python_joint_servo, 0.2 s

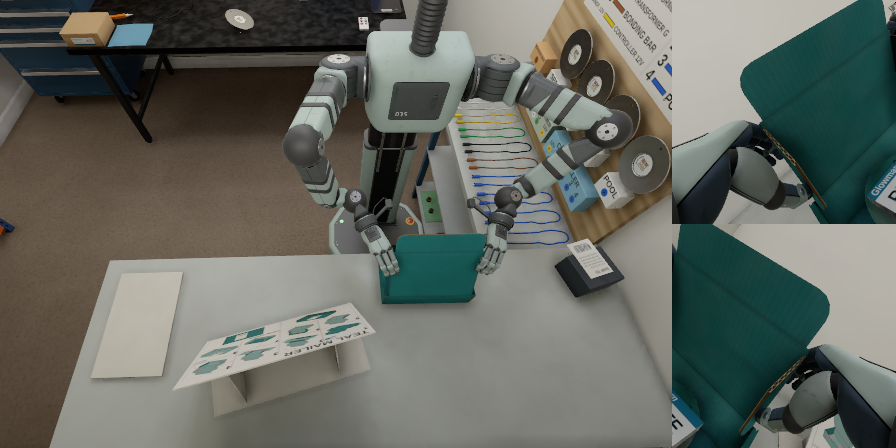R joints 104 16 8 119 -75 55 -82, 513 -70 1012, 51 41 -76, 78 15 61, 43, tips 12 12 105, 17 68 105, 4 67 105, -10 68 102. L joints 100 49 20 121 -58 33 -93, 507 163 1010, 53 -40 -75, -77 14 -62, 43, tips 12 -12 105, 18 -68 106, 3 -67 105, -11 -68 102. Torso joints 831. Base. Camera 886 -222 1874, -50 0 -86, 0 100 0
right.servo_j([1.815, 0.285, 0.146, 2.071, -1.306, 0.963, -1.433])
right.gripper.move(0.043)
right.move_thumb(0.012, 0.012, 0.105)
right.move_index(0.017, 0.068, 0.105)
right.move_middle(0.004, 0.067, 0.105)
right.move_ring(-0.010, 0.068, 0.102)
left.servo_j([1.754, 0.862, 0.348, 2.117, -1.012, 0.578, -1.615])
left.gripper.move(0.043)
left.move_thumb(0.012, -0.012, 0.105)
left.move_index(0.018, -0.068, 0.106)
left.move_middle(0.003, -0.067, 0.105)
left.move_ring(-0.011, -0.068, 0.102)
torso.move(0.831)
base.move(0.000, 0.000, 0.000)

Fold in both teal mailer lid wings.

right.servo_j([1.638, 0.368, 0.232, 2.031, -1.459, 0.860, -1.711])
right.move_thumb(0.016, 0.011, 0.105)
right.move_index(0.018, 0.067, 0.106)
right.move_middle(0.004, 0.066, 0.105)
right.move_ring(-0.011, 0.067, 0.102)
left.servo_j([1.612, 0.855, 0.365, 2.077, -1.164, 0.504, -1.743])
left.gripper.move(0.044)
left.move_thumb(0.015, -0.012, 0.105)
left.move_index(0.019, -0.066, 0.106)
left.move_middle(0.003, -0.068, 0.105)
